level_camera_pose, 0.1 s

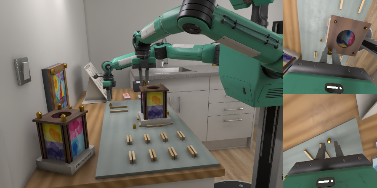R -218 356 1307, 1 100 -1, 14 1 99, 30. L 7 195 984, 0 100 -1, 99 0 13, 15. Base. Camera 1225, -1 25 97, 100 3 0
R445589577501600499514501599030 L502549496500600499599500513015 B500500500

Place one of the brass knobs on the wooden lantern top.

R446589577501600499514501599030 L502549496500600499599500513000
